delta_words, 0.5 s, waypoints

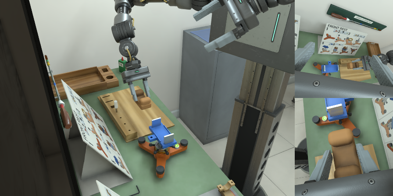R -37 644 965, 25 82 -52, -90 0 -43, 48. L 141 252 679, -82 56 10, -12 -34 93, 110. Base. Camera 843, -1 56 83, 100 2 0

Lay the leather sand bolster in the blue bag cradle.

R right 77 up 24 near 149 cw 1 close 11 L right 0 B500500500
